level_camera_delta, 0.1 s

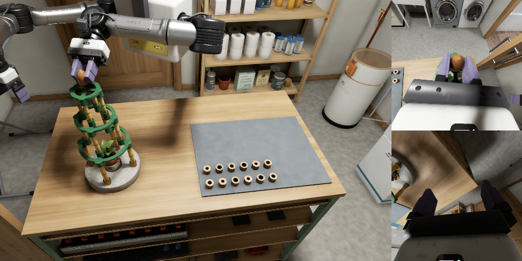R -639 601 728, 0 100 0, -92 0 40, 94. L -304 430 604, -11 45 -89, -99 0 12, 27. Base. Camera 882, 2 73 68, 100 -2 0

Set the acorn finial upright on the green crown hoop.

R501500500500500500500 L497503500500501500473 B500500500
